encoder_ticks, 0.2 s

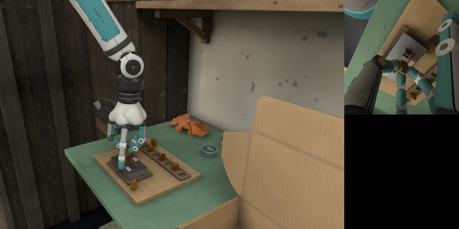R joints -10 46 102 2 35 6, 563 94 87, -6 1 -100, 100 4 -6, 12, tips 0 -13 145, 98 -32 141, 11 13 147, -8 10 144, -89 -29 145. Torso joints 781. Camera 493 -635 478, 25 90 -36, 96 -27 2
1936,2575,3213,2075,2442,2115,12,0,-13,145,98,-32,141,11,13,147,-8,10,144,-89,-29,145,781

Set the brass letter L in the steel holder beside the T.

1937,2578,3212,2081,2444,2103,0,0,2,135,100,-33,140,-2,-4,135,2,5,139,-89,-29,145,781
